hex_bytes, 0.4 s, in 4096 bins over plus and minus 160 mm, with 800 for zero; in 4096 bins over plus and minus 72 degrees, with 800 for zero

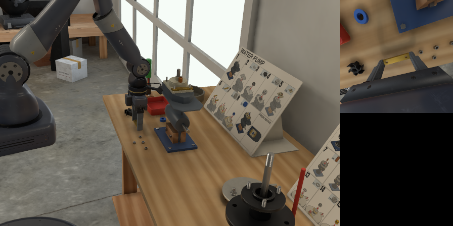R -95 673 1305, -1 100 -1, 30 -1 -95, 71. Base. Camera 700, 2 43 90, 100 -4 0

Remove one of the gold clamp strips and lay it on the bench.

8017FC8BC8027FF7F4713800800800
